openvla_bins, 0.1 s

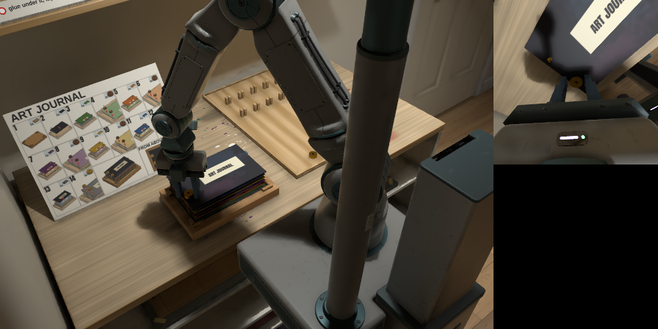R -146 69 1088, 6 75 66, 99 6 -16, 33. Base. Camera 863, -5 -75 -66

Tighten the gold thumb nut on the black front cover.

128 128 128 125 98 101 77 128 128 128
